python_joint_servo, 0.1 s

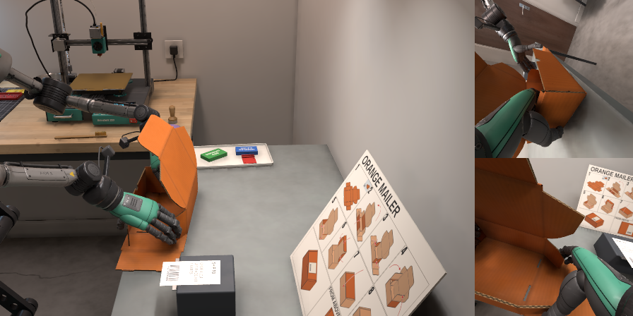R joints 85 53 -111 104 34 -37 103, 531 -136 900, 7 40 -91, 98 -18 0, 96, tips 15 -24 116, 21 113 119, 4 113 121, -12 108 121, -28 106 101. L joints 41 35 -45 80 81 -50 -92, 579 114 883, 56 -9 -82, 12 99 -3, 29, tips 15 -27 125, 21 -74 125, 4 -70 124, -14 -68 122, -28 -71 111. Torso joints 330. Base. Camera 691 -1222 1571, 4 91 -41, 100 -4 -1
right.servo_j([1.477, 0.916, -1.929, 1.823, 0.592, -0.650, 1.798])
right.gripper.move(0.096)
right.move_thumb(0.015, -0.024, 0.116)
right.move_index(0.021, 0.113, 0.119)
right.move_middle(0.004, 0.113, 0.121)
right.move_ring(-0.012, 0.108, 0.121)
right.move_little(-0.028, 0.106, 0.101)
left.servo_j([0.714, 0.610, -0.792, 1.402, 1.420, -0.867, -1.602])
left.gripper.move(0.029)
left.move_thumb(0.015, -0.027, 0.125)
left.move_index(0.021, -0.074, 0.125)
left.move_middle(0.004, -0.070, 0.124)
left.move_ring(-0.014, -0.068, 0.122)
left.move_little(-0.028, -0.071, 0.111)
torso.move(0.330)
base.move(0.000, 0.000, 0.000)

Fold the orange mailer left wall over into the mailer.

right.move_thumb(0.015, -0.023, 0.116)
right.move_index(0.021, 0.114, 0.119)
right.move_ring(-0.012, 0.109, 0.120)
left.gripper.move(0.034)
left.move_thumb(0.015, -0.030, 0.124)
left.move_index(0.021, -0.082, 0.126)
left.move_middle(0.004, -0.076, 0.125)
left.move_ring(-0.014, -0.074, 0.123)
left.move_little(-0.027, -0.075, 0.110)
